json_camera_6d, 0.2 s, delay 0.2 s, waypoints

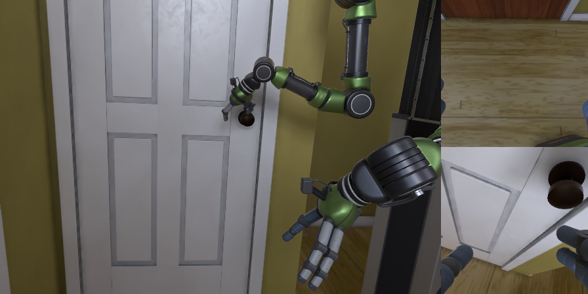R 65 -133 1246, -10 47 87, 87 -38 31, 80, tips 0 -49 146, 12 48 147, -12 48 147. L 144 197 577, -58 80 14, -3 -19 98, 126, tips 0 75 145, 12 -74 147, -12 -74 147. Camera 1262, 5 -97 -23
{"right": {"position": [0.065, -0.133, 1.246], "rotation": [-0.476, -0.795, 0.376, 0.874, -0.378, 0.306], "gripper": 0.080, "thumb": [0.000, -0.049, 0.146], "index": [0.012, 0.048, 0.147], "middle": [-0.012, 0.048, 0.147]}, "left": {"position": [0.144, 0.197, 0.577], "rotation": [-0.817, -0.562, -0.129, -0.025, -0.189, 0.982], "gripper": 0.126, "thumb": [0.000, 0.075, 0.145], "index": [0.012, -0.074, 0.147], "middle": [-0.012, -0.074, 0.147]}}

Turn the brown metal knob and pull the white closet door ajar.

{"right": {"position": [0.105, -0.173, 1.290], "rotation": [-0.277, -0.910, 0.308, 0.961, -0.271, 0.064], "gripper": 0.080, "thumb": [0.000, -0.050, 0.146], "index": [0.012, 0.048, 0.147], "middle": [-0.012, 0.048, 0.147]}, "left": {"position": [0.144, 0.198, 0.578], "rotation": [-0.816, -0.563, -0.129, -0.026, -0.189, 0.982], "gripper": 0.126, "thumb": [0.000, 0.075, 0.145], "index": [0.012, -0.074, 0.147], "middle": [-0.012, -0.074, 0.147]}}
